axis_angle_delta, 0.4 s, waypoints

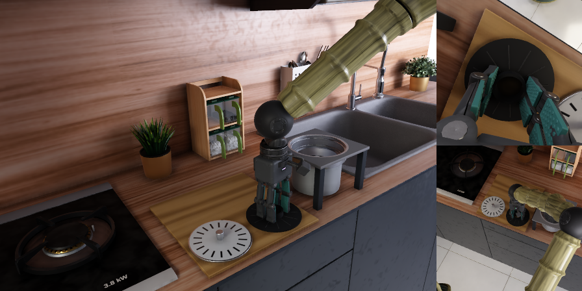R 763 -149 31, 0 0 -100, 5 100 0, 46. Camera 370 449 507, 63 -67 -39, -74 -67 -6

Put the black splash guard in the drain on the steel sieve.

position: -0.1 -2.1 13.6; rotation: 0.53 -0.85 0.06 0.1; gripper: 3.6
